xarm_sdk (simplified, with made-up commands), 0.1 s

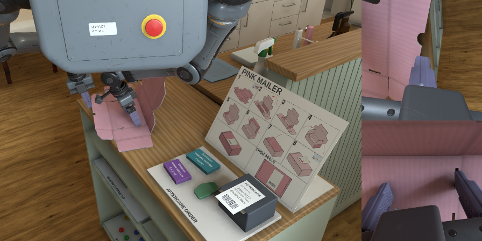R 448 -3 18, 9 -30 -95, -95 -30 0, 94. L 511 168 52, 2 -19 -98, -12 97 -20, 0. Base. Camera -750 -5 801, 82 -13 -56, -15 -99 1
right.set_servo_cartesian([447.8, -2.5, 18.3, 180.0, -18.3, -72.4])
right.set_gripper_position(850)
left.set_servo_cartesian([511.1, 167.6, 52.1, -168.7, 0.0, -172.7])
left.set_gripper_position(0)
base.move(0.0, 0.0, 0.0)

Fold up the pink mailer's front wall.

right.set_servo_cartesian([446.4, -3.3, 8.4, 179.9, -18.2, -72.4])
left.set_servo_cartesian([509.6, 165.7, 48.9, -164.1, -0.3, -172.7])
left.set_gripper_position(326)
